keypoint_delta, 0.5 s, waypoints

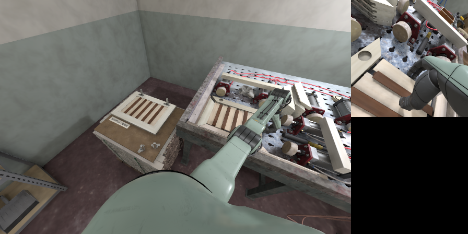R 561 641 456, -30 94 16, 84 34 -43, 71, tips 19 12 148, 31 102 150, 8 102 150, -13 49 80. Base. Head -15 50. Camera 1479, 0 77 64, 100 0 0

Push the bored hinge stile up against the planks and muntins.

R448456544502506471491496503t500506500i499494500m500495500r500500500
